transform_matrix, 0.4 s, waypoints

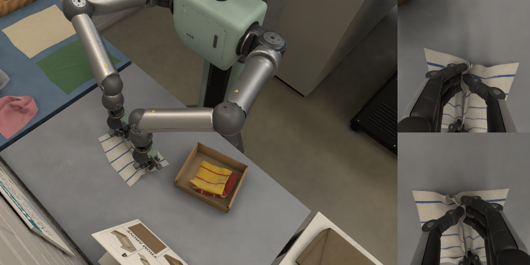R 509 -93 18, -2 1 -100, -97 22 2, 0, tips 0 -8 142, 23 4 144, 0 10 146, -23 4 144. L 548 79 18, -2 1 -100, 97 -22 -2, 0, tips 0 8 142, 23 -3 144, 0 -10 146, -23 -5 145. Base. Camera 903 499 1202, -44 -26 -86, -62 78 8
right matrix: -0.224 -0.974 -0.019 0.509 -0.975 0.224 0.012 -0.093 -0.008 0.022 -1.000 0.018; gripper: 0.000; thumb: 0.000 -0.008 0.142; index: 0.023 0.004 0.144; middle: 0.000 0.010 0.146; ring: -0.023 0.004 0.144
left matrix: 0.223 0.975 -0.022 0.548 0.975 -0.222 0.011 0.079 0.006 -0.024 -1.000 0.018; gripper: 0.000; thumb: 0.000 0.008 0.142; index: 0.023 -0.003 0.144; middle: 0.000 -0.010 0.146; ring: -0.023 -0.005 0.145
base: 0.000 0.000 0.000

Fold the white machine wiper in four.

right matrix: -0.225 -0.974 -0.015 0.509 -0.974 0.224 0.011 -0.093 -0.008 0.017 -1.000 0.029; thumb: 0.000 0.001 0.138; index: 0.023 0.002 0.143; middle: 0.000 0.000 0.143; ring: -0.023 0.001 0.143
left matrix: 0.223 0.975 -0.011 0.549 0.975 -0.223 0.011 0.079 0.008 -0.013 -1.000 0.029; thumb: 0.000 -0.001 0.138; index: 0.023 -0.001 0.144; middle: 0.000 -0.002 0.144; ring: -0.023 -0.001 0.144
